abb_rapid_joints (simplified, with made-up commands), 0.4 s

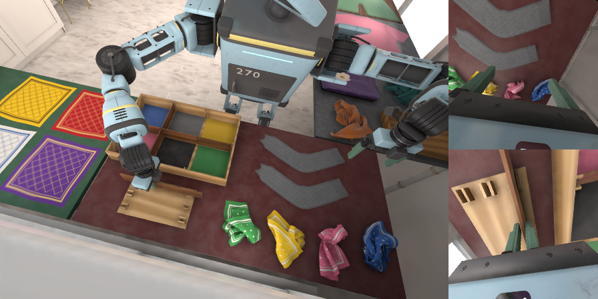R joints 104 44 -99 82 87 -74 127, 559 -304 50, 0 0 -100, -100 -1 0, 11. L joints 143 80 -108 122 -79 99 -137, 374 396 260, -1 1 -100, -1 100 1, 110. Torso joints 445. Base. Camera 785 -43 793, -51 -4 -86, -22 97 9
T_ROB_R: MoveAbsJ [104.1,44.4,-99.2,81.5,86.6,-74.4,127.3], v10, fine, tool0;
T_ROB_R: g_MoveTo 11.2;
T_ROB_L: MoveAbsJ [143.3,80.0,-107.8,121.8,-78.8,98.9,-137.4], v10, fine, tool0;
T_ROB_L: g_MoveTo 110.0;
Set_torso [445.4];
Set_base [0.0,0.0,0.0];

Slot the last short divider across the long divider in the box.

T_ROB_R: MoveAbsJ [104.5,44.6,-99.0,81.9,86.7,-74.9,127.4], v10, fine, tool0;
T_ROB_R: g_MoveTo 0.2;
